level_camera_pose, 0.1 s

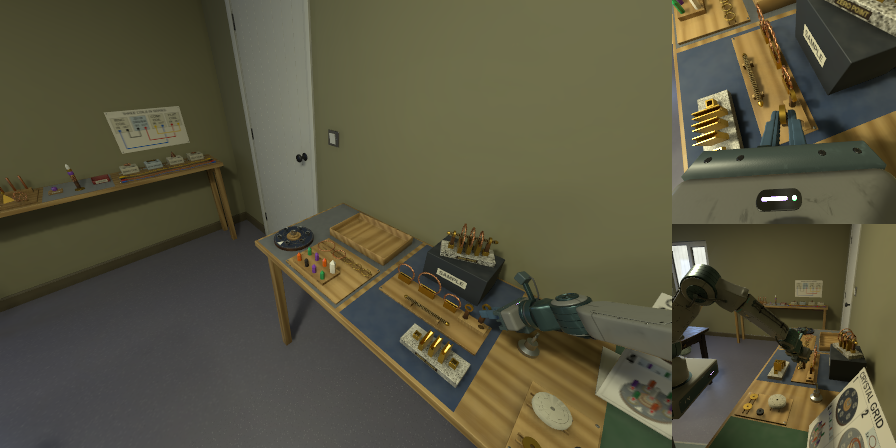R 435 608 490, -30 73 61, 90 0 44, 11. Base. Camera 729, 0 53 85, 100 0 0
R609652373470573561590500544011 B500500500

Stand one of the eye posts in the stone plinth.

R605650369481573565596500528000
